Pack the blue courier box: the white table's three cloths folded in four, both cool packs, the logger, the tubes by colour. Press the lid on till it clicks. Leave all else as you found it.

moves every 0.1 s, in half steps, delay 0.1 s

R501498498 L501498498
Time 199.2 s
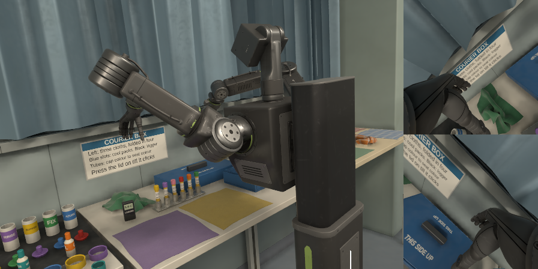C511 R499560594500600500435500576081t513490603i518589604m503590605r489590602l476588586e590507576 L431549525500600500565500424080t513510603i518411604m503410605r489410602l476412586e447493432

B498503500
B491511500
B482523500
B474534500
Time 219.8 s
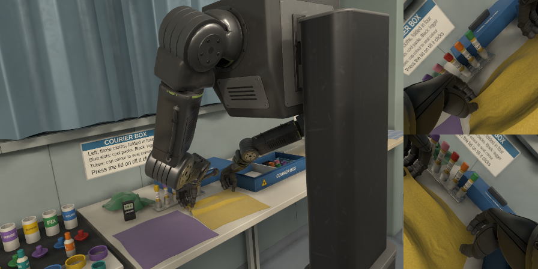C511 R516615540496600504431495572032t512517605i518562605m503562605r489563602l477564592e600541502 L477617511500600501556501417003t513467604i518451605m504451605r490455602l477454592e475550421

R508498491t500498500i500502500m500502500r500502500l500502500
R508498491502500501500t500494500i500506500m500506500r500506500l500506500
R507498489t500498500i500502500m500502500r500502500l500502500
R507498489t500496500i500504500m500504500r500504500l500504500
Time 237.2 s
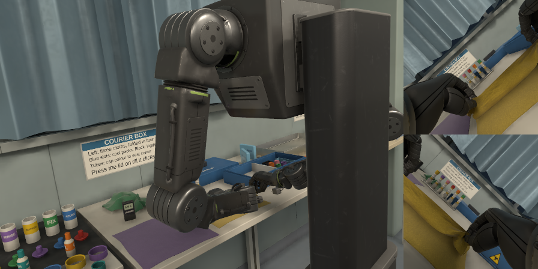C511 R537611512463583542444445562000t513537602i515549605m504548605r489544602l477545592e624544459 L499610482471583547544556429000t512461602i518452605m503453604r490457602l477456592e481560387

hold
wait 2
R500496500 L498494501
R498490501498500499500 L495488504498500499500
R497484503497500497500 L490478509495500497500
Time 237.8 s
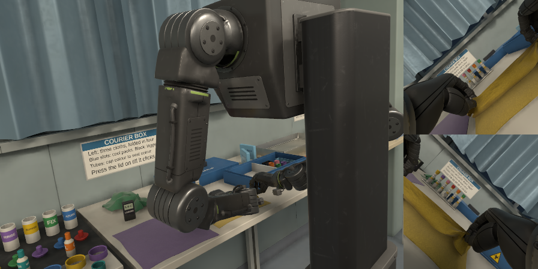C511 R537611512463583542444444562000t513537602i515549605m504548605r489544602l477545592e624544459 L499610481471583547544556430000t512461602i518452605m503453604r490457602l477456592e481560387

R495478506494500495500e502498485 L488468514494498495500
R493474511494500494500 L484464517493498496500
R491472511494500494500 L481460520493498496500
R488472514494500494500 L480462523492500494500
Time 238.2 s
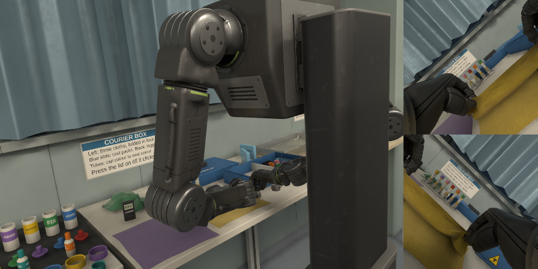C511 R536608513465585539443448564000t513537602i515549605m504548605r489544602l477545592e625544458 L498606484472585544546552428000t512461602i518452605m503453604r490457602l477456592e479559387

R488474514492500494500 L480464525492500494500
R486476517491500492500 L478470525490500495500
R484480517491500492500 L478472525490498495500
R485484519491500492500 L478478525490498495500e483494526
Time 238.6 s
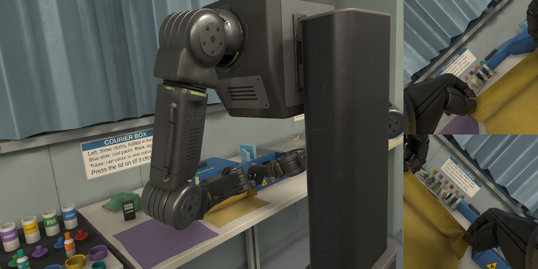C511 R535604515469588536441453566000t513537602i515549605m504548605r489544602l477545592e626543464 L495601488475588540547547426000t512461602i518452605m503453604r490457602l477456592e477559390

R485488519491500492500 L479482527492500494500e483494526
R484492522491500492500 L477488528492500494500
R482494522491500492500 L476492530489500493500
R479498527491498490500 L473494533489500493500
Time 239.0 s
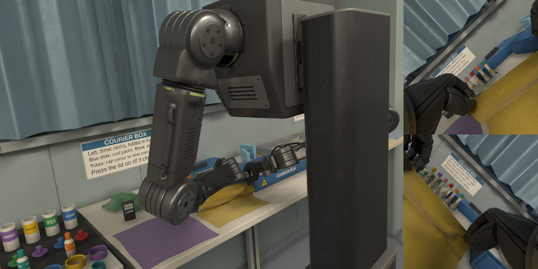C511 R532602519472591531440458568000t513537602i515549605m504548605r489544602l477545592e625542472 L491598492477591535549542424000t512461602i518452605m503453604r490457602l477456592e475558394

R476500532488498489500 L469498537489500491500
R472502538488498489500 L468500539487500491500
R470504538488498489500 L467502542487500491500
R470506538489498491500 L470502538489500493500
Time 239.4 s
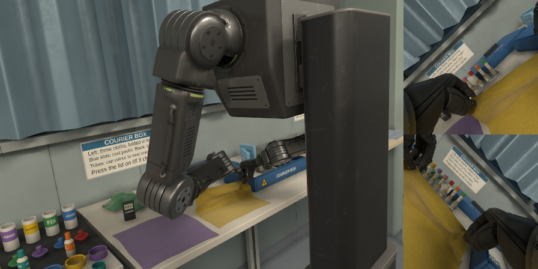C511 R528603524477594526437465569000t513538602i515549605m504548605r489544602l477545592e621542481 L487599498481594529551534421000t512461602i518452605m503453605r490457602l477456592e473557400

R473506535491498492500 L474502533491500492500
R477508528 L480506523494500495500
R483512520 L488510514498500499500
R488522514503500503500 L493524504505500503500
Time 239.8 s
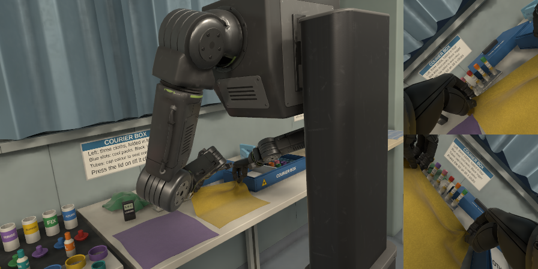C511 R524604529481596522435471570000t513538602i515549605m504548605r489544602l477545592e616542487 L483600503485596524552529420000t512461602i518452605m503453605r490457602l477456592e473556404

R492528509509500510500 L498536499511500507500e508502500
R495528504514500512500 L500538494516500510500e510506493
R499524498515500514500 L505532488516500512500
R503518491514500512500 L511520482516500510500
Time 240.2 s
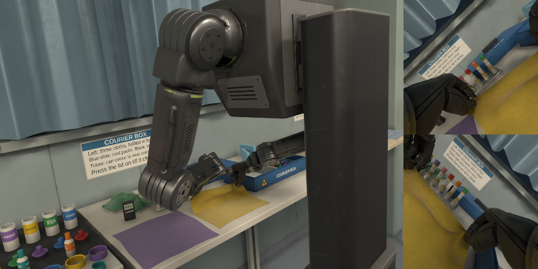C511 R523608531476594525436465569000t513538602i515549605m504548605r489544602l477545592e614546482 L483604504481594529551535421000t512461602i518452605m503453605r490457602l477456592e474556403

R509512487512502511500 L517512474513500509500
R511506482511502509500 L523506466512500507500
R514504479511502507500 L527504458511500507500
R514504479509502508500 L531504457511500507500
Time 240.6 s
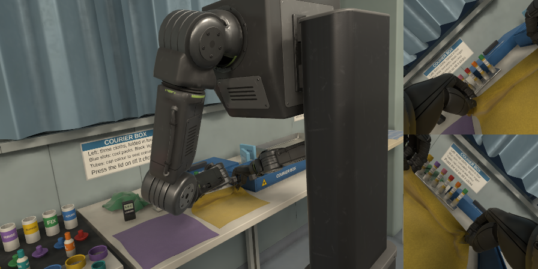C511 R523610530471590531439457567000t513538602i515549605m504548605r489544602l477545592e613550472 L485607500477590536549543424000t512461602i518452605m503453604r490457602l477456592e476558399

R514504479508502506500 L531504457510500505500
R513504481508502506500 L528508460510500505500
R511506482508502506500 L526510461507500504500
R511506482508502506500e486512440 L524514463507502504500
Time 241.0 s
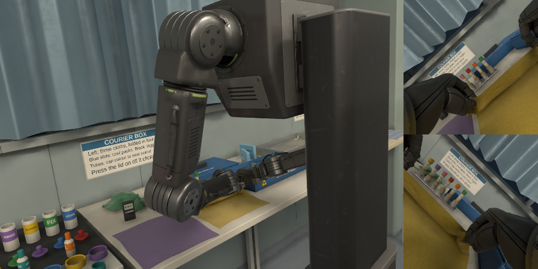C511 R525611527468588536441452565000t513538602i515549605m504548605r489544602l477545592e613552463 L490607494474588541548548426000t512461602i518452605m503453604r490457602l477456592e479559394

R511506482e483510438 L523516466506502505500
R512506484506500505500e478510436 L522518468506502505500
R512508484e471510433 L520518469506502505500
R510508486503500503500e475508445 L517516474
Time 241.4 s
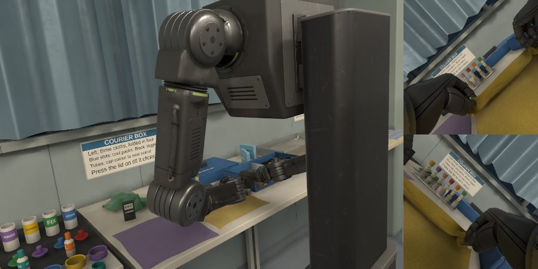C511 R527612524466586538443448564000t513538602i515549605m504548605r489544602l477545592e609554453 L493610490473586543546551428000t512461602i518452605m503453604r490457602l477456592e480560391

R509506489502500501500 L513512479
hold
hold
hold
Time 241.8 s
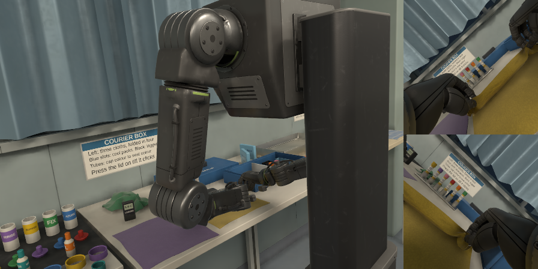C511 R528613523465585539443447563000t513538602i515549605m504548605r489544602l477545592e607554448 L495612487472585545545553428000t512461602i519452605m503453604r490457602l477456592e481560390

R500498500
hold
hold
R501498498 L501500496
R503498495e504498499 L502502493
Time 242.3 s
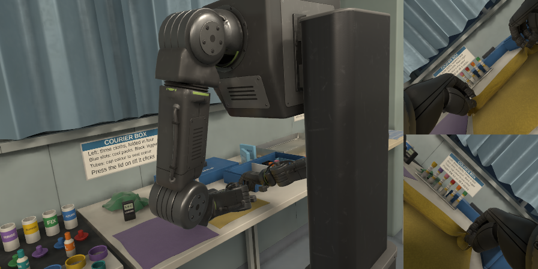C511 R528613523465585539443447563000t513538602i515549605m504548605r489544602l477545592e607554448 L495612487472585545545553428000t512461602i519452605m503453604r490457602l477456592e481560390

R507500489502500501500e514494506 L505504490502500501500
R510502484503500503500e526490517 L507506488
R513504481e532488524 L509508487
R514504479503500503500 L510508484502500501500
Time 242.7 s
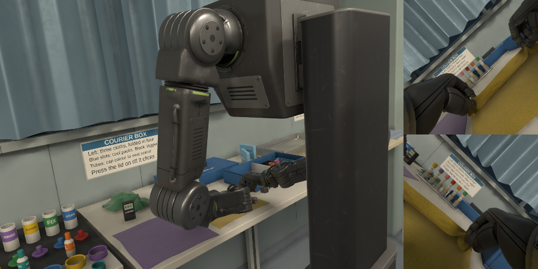C511 R529613521464584540444446563000t513538602i515549605m504548605r489544602l477545592e610553449 L496613485472584546545554429000t512461602i519452605m503453604r490457602l477456592e482560389

R514504479503500503500 L510508484503500503500
R513502479505500503500 L510508484
R509502483503500503500 L509508487502500501500
R509502487 L507506489
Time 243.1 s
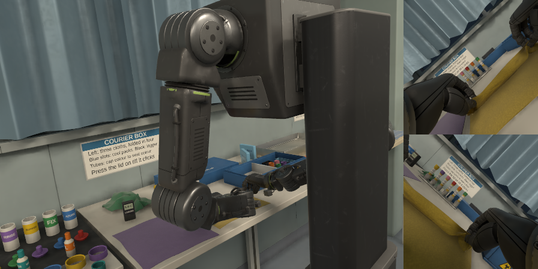C511 R532614518463583542444444562000t513538602i515549605m504548605r489544602l477545592e615551452 L498614483471583547544555429000t512461602i518452605m503453604r490457602l477456592e483560388

hold
hold
hold
hold
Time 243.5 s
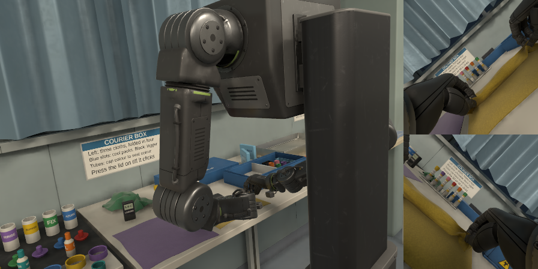C511 R532614517463583542445444562000t513538602i515549605m504548605r489544602l477545592e616551453 L499615483471583547544556429000t512461602i518452605m503453604r490457602l477456592e483560388

hold
hold
hold
R500500500 L498500499
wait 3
R501498498t504527484i501482492m500491496
Rt504524487i501483493m500492496 L501498498t504478487i498515493m501507497r500499500l500498500
R503496497t501517492i499487495m500494497r500501500l500501500 L503496497t501495497i499506498m500502499r500496500l500495500
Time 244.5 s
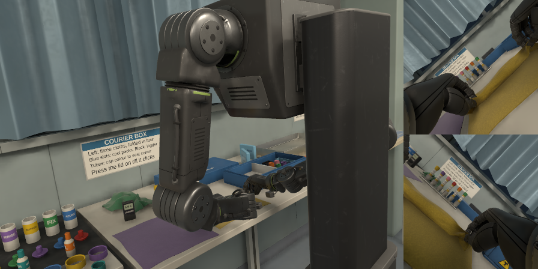C511 R532614517463583542445444562000t515539602i519549605m503547604r489544602l477545592e616550453 L498615483471583547544556429000t512461602i518452605m503453604r490457602l477455592e483560388

R503496495t499501500i498495499m501500500r500505501l499505500 L503496495502500501500t500508502i500499500m500498501r500494500l500495500
R503494495t499489502i502501500m501505501r500508500l500504500 L503494495t501512502i500496500m500495501r500492500l500494500e494498502
R503494495t498489503i501500500r500505500l500505500 L503496495i500497500m500497501r500496500
R503494495t498485502i500504500m500508501r500506500l500506500 L503494495t500509501i500495500m500495500r500495500l500494500
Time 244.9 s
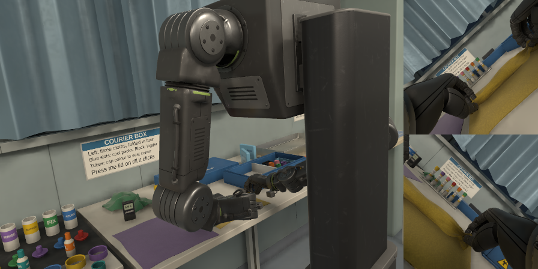C511 R533614517463583542445444562006t513532604i518550605m504550605r489550602l477550592e616550453 L499614482470583548544556430009t513471604i518449605m503449605r490449602l477449592e483560388

R502494493t499494501i500502500m500503501r500503500 L505496494t500503500i500498500m500498500r500497500l500497500
R504494493t500495500i500505500m500504500r500505500l500506500 L505494494t500504500i500496500m500495500r500495500l500495500
Rt501499500i500502500m500501500r500502500l500503500 L505494494t500502500i500498500m500498500r500497500l500497500
R505494494t500496500i500505500m500504500r500505500l500505500 Lt500505500i500495500m500495500r500495500l500495500
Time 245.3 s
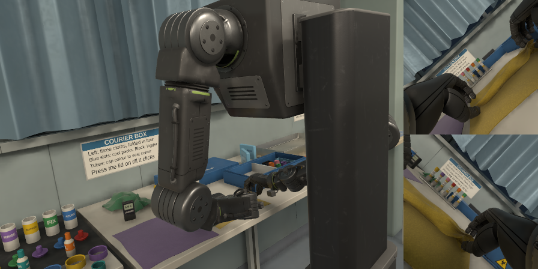C511 R533613516463583542445444562018t512524605i518554605m504555605r489555602l477557592e617549452 L500613482470582548544557430018t513476604i518445605m503445605r490445602l477443592e483560387

Rt500498500i500502500m500502500r500502500l500502500 L503496495t500502500i500497500m500498500r500498500l500498500
R503496495t500496500i500504500m500504500r500504500l500504500 L503496495t500504500i500496500m500496500r500496500l500496500
R503496495i500503500 L503496495
Lr500498500
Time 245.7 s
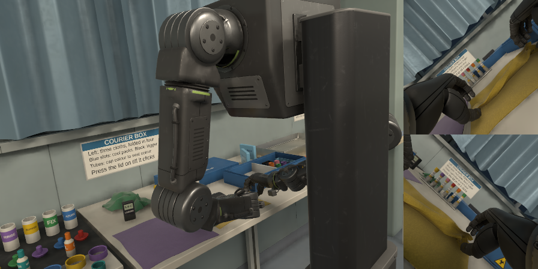C511 R534613515463583542445444562026t512520605i518559605m504559605r489559602l477561592e618549451 L500613481470583548544556430026t513480604i518441605m503441605r490440602l476439592e483560387

hold
Rt500499500
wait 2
R498494499497502497500 L500494500498500499500m500501500
R498486501494502495500t500501500r500498500l500499500 L500488500493500496500t500499500i500501500r500501500l500501500
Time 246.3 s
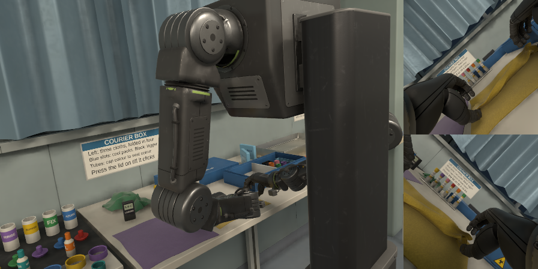C511 R534612515463583542445444562028t512519605i518560605m504559605r489560602l477562592e617549451 L500613481470583548544556430028t513481604i518440605m503440605r490440602l476438592e483560386

R495476504491502492500t501506499i500497499m500499499e500498487 L498480501488500493500t500495499
R495472504488500489500t500501500i500498500m500499500r500499500e526486536 L496476501484500490500t500499500m500501500r500501500
R493472504483500484500t500504499i500498500m500499500l500499500e545476585 L495476506481500487500t500497500m500501500r500502500l500502500
R491480505478498482500t500499500i500500501e543470612 L494480508476500484500t501492498i500504499m500503499
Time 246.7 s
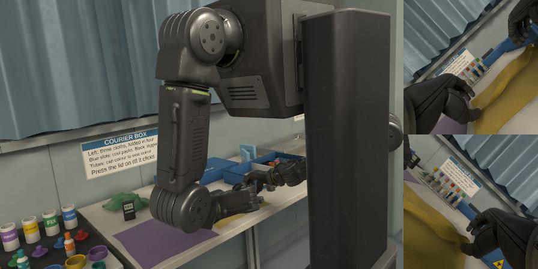C511 R533609516466586539443449565023t513522604i518558605m504559605r489558602l477561592e619548452 L500610481473587542546550427024t513479604i518441605m503441605r490441602l476439592e482560386

R490486503475498478500 L493484511474500483500t501500500i500500501m500501500r500502500l501502500
R490492503474498477500 L491490511472500483500t500494498i500504499m500503499
R489496505473498475500 L489494512471500482500t499503501i500500501m500501500r500502500l500502500
R487498506472498475500 L489496512471498482500t500498500i500502500
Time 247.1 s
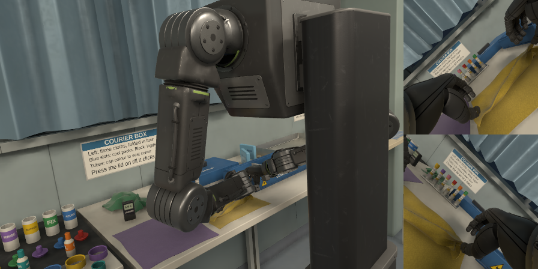C511 R532607517476593527438463570024t513522604i518558606m504558605r489558602l476560592e623544470 L499608482481594530550535421016t513473603i518444605m503444605r490443602l477441592e480559387

R486496508472496475500 L488498514471496482500t501489497i500507498m500503499r500502500l500502500
R485496511472496477500 L486500515471496482500t500499500i500502499m501500500
R485496511474496477500 L484502515471496482500t500493498i500505499m500502500r500502500l500502500
R485496511477496478500 L482504516473496481500t499506502i500498501m500500501
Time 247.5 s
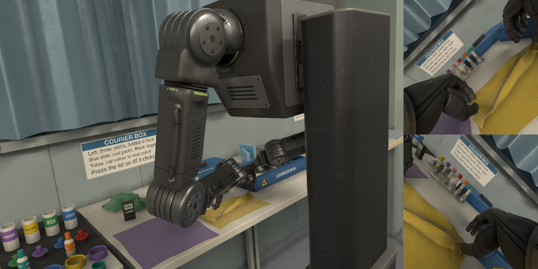C511 R530607518488598513434482573024t513522604i518558606m504558605r489558602l476560592e620541484 L497608484490598514554517418010t513469603i518448604m504445604r490445602l477443592e479559392

R484498509479496479500 L484504515476496484500t500501500i500499500
R487498506483496484500 L486504510481496487500t501492498i500504499m500503499
R490498503488498489500 L492502507t500501501i500499501m500501500
L497502503494498495500t501495499i500503500m500502500
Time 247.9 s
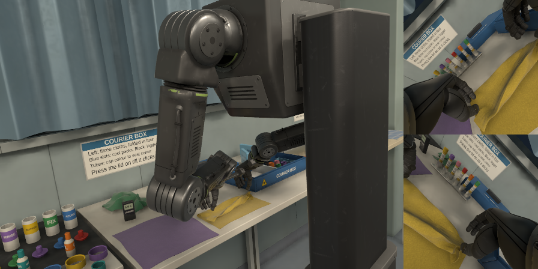C511 R528607520498600502431497573024t513522604i518558606m504558605r489558602l476560592e616540491 L495609487499600502557502418005t513466602i518450604m503447605r490446602l477445592e479559397

L498500501t499508502i500498501m500500501
hold
hold
hold
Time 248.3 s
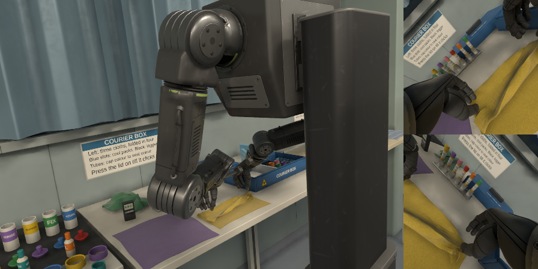C511 R528607520500600500431500572024t513522604i518558606m504558605r489558602l476560592e616540492 L495609487500600500557500418012t513473604i518448605m503447605r490446602l477445592e479558397

L499502496i500499500
R499498498 L499506496499498498500
L499514496498498499500
L499520498498496499500e499500509
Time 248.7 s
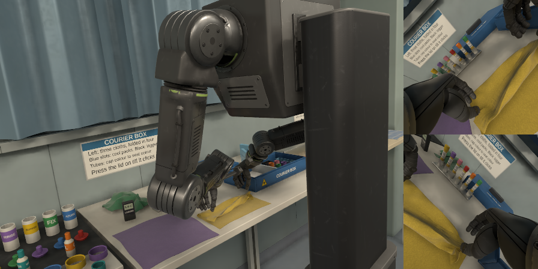C511 R528607520500600500431500572024t513522604i518558606m504558605r489558602l476560592e615540492 L495610487500600500558500418014t512474604i518447605m503447605r490446602l477445592e479558397

R499498498 L498522499498496499500e501500510
L498522499498496499500
L499520498
L499516498498498499500
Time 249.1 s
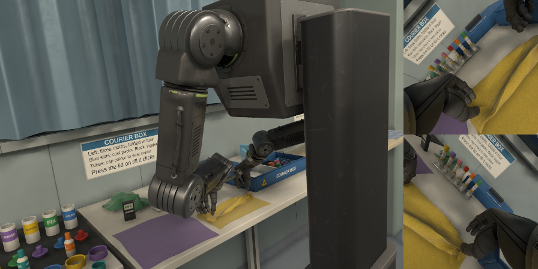C511 R528607520500600500431500573024t513522604i518558606m504558605r489558602l476560592e615540492 L494614487501600498559498419014t512474604i518447605m503447605r490446602l477445592e479559399

L499510498499498498500
hold
hold
hold
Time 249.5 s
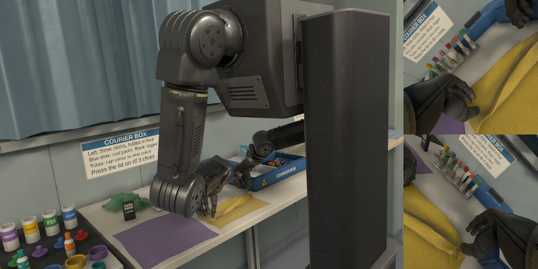C511 R528607520500600500431500573024t513522604i518558606m504558605r489558602l476560592e616540492 L494615487502600498560497420014t512474604i518447605m503447605r490446602l477445592e480559399

hold
L501500498
L501504498
L501506498
L499508496
L499508496
L499508496
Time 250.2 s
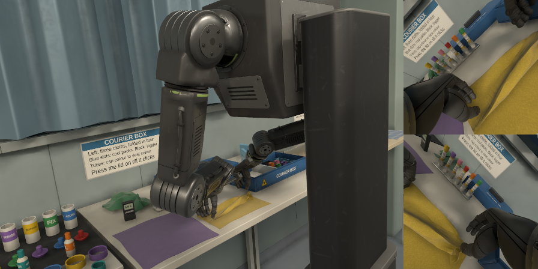C511 R528607520500600500431500572024t513522604i518558606m504558605r489558602l476560592e616540492 L494616487502600498560497420014t512474604i518447605m503448605r490446602l477445592e480559399

L499508496
hold
L499506498
Lm500499500
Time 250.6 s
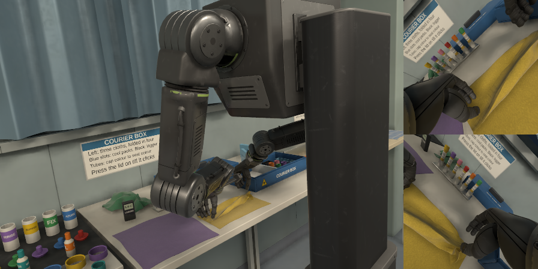C511 R528607520500600501431500572024t513522604i518558606m504558605r489558602l476560592e615540492 L494616487502600498560497420014t512474605i518448605m503448605r490446602l477445592e480559399

Lt501499501
L499504496i500500501
Lt501497499i500501500m500500501r500505500l500505500
Lt501492498i500504499m500503500r500507500l500507500
Li500504499
Lt501496499l501503500
Lt500499500i500501500r500502500
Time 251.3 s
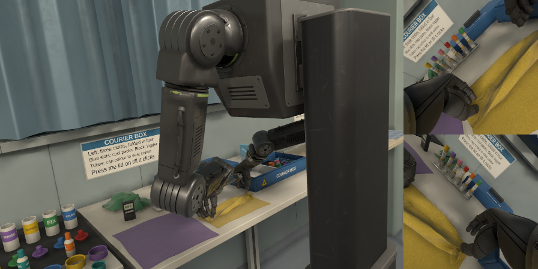C511 R528607520500600500431500573024t513522604i518558606m504558605r489558602l476560592e615540492 L494617487502600498560497420006t513469603i518451605m503450605r490453602l476451592e480559399

Lt500501500i500499500l500501500
Ll500501500
L501506496506500505500t500502500
L501506496511500509500t500502501
L502506493511500509500m500500501
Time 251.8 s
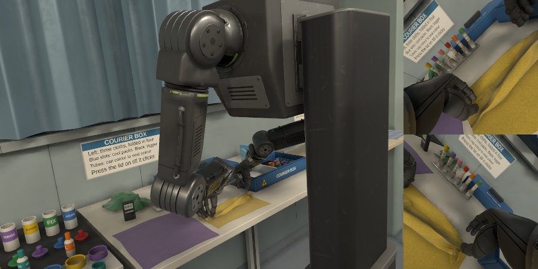C511 R528607520500600500431500573024t513522604i518558606m504558605r489558602l476560592e615540492 L494617487500600500560500420006t513470603i518451604m503450605r490454602l477453592e480559399

Lt500502501i500499501
L502506493t500503501i500498501m500498500r500498500l500498500
Lt500505501i500497500m500497500r500494500l500494500
L502504493t500509501i500494500m500494500r500490500l499490500
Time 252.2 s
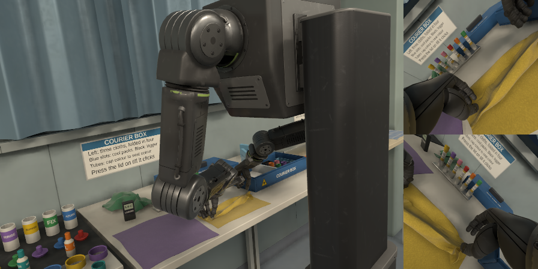C511 R528607520500600501431500572024t513522604i518558606m504558605r489558602l476560592e615540492 L495617487497600503560504420007t513469603i518449605m503449605r490452602l477450592e481559397

L503504491499500498500t500507501i500497500m500497500r500493500l500494500
Lt500513501i500495500m500493500r500492500l500493500
L503504491498500499500t500512502i500498500m500495500r500497500l501497500
L503504491t500517502i500495500m500492500r500495500l500494500
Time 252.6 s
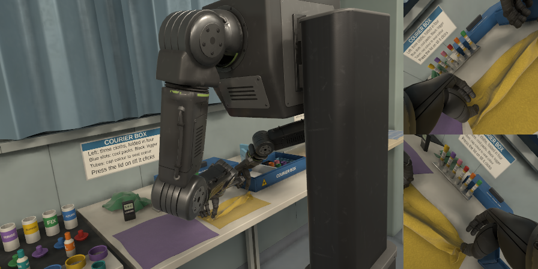C511 R528607520500600500431500572024t513522604i518558606m504558605r489558602l476560592e615540492 L495617486498600503560503420018t513474603i518443605m503442605r490442602l477441592e481559397

L505504490t500515502i500497500r500497500l500497500
Lt500518501i500495500m500492500r500496500l500495500
L503504491t500516501m500497501r500497500
L503506491499500498500t500515500i500496500r500496500l500496500
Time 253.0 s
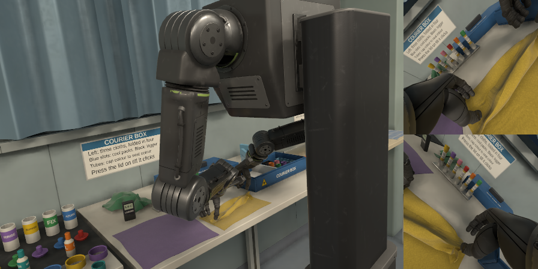C511 R528607520500600500431500572024t513522604i518558606m504558605r489558602l476560592e615540492 L496616485498600502560503420036t513486604i518438605m503435605r490438602l477436592e481559397

L503506491t500514500i500496500m500499500r500495500l500496500
L505506490
L505506490498500501500t501509500i500496500m500497500r500496500l500496500
Lt501505500
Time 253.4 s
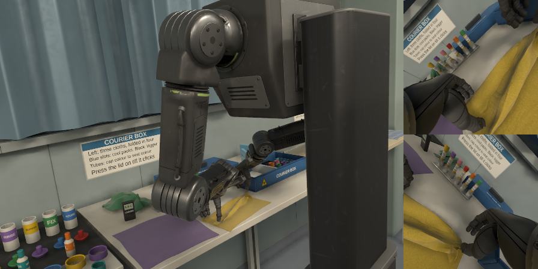C511 R528607520500600500431500573024t513522604i518558606m504558605r489558602l476560592e615540492 L496616485500600501560501420050t512497604i518434605m503434605r490433602l477432592e481559396

L503506491t501504500i500496500m500496500r500497500l500496500
L503506491t501502500
L505506490i500496500m500496500r500496500l500497500
L505506490t501501500r500497500
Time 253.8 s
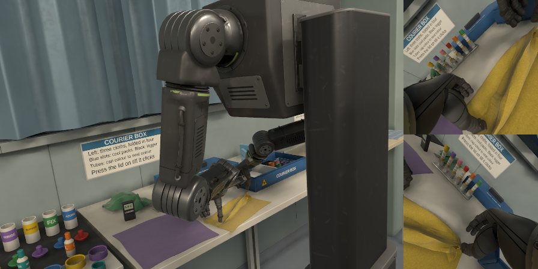C511 R528607520500600500431500573024t513522604i518558606m504558605r489558602l476560592e615540492 L497617484499600500560501420056t512499604i518430605m503429605r490430602l476427592e482559396

L505506490t501502500i500497500m500497500r500496500l500497499
L503508491t501501500i500498500
L503508491t501503500i500497500m500497500r500497500l500497499
L503506491i500497500m500497500
